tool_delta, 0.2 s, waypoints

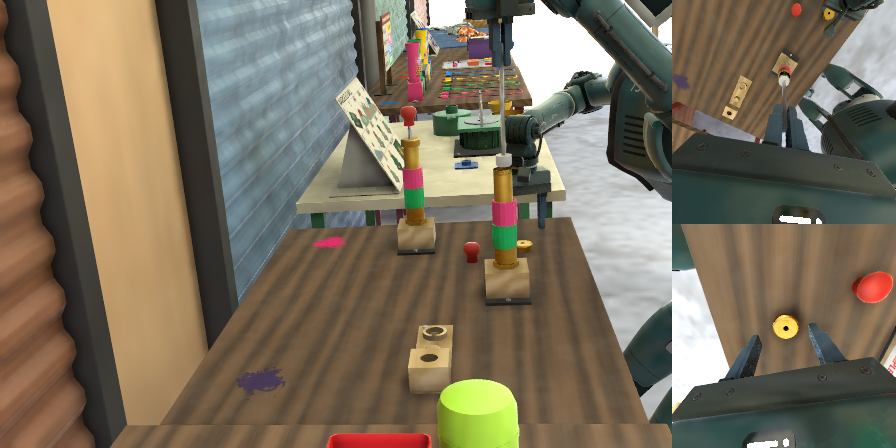R 355 561 1719, 0 100 -1, -100 0 -7, 66. L 275 175 1481, -1 100 0, 99 1 17, 7. Base. Camera 1339, -3 29 96, 100 10 0

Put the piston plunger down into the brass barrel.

R500500500500501500500 L507499511500499501494 B499500501
